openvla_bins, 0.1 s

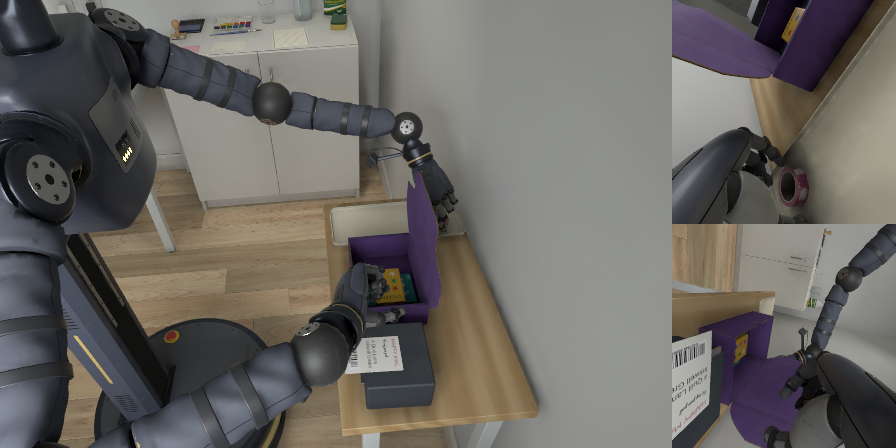R 87 122 734, 81 9 58, -41 -61 67, 20, tips 15 22 124, 15 71 125, 6 44 75, -10 40 66, -21 39 59. L 243 -17 1076, 46 63 63, -9 -67 74, 38, tips 15 -11 124, 15 -83 125, 6 -44 74, -10 -40 66, -21 -39 60. Base. Camera 755, -4 -73 -68

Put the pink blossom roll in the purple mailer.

128 128 128 128 128 128 54 128 128 128 128 128 128 128 128 128 128 128 128 128 128 128 128 129 129 128 128 128 101 128 128 128 128 128 128 128 128 128 128 128 128 128 128 128 128 128 128
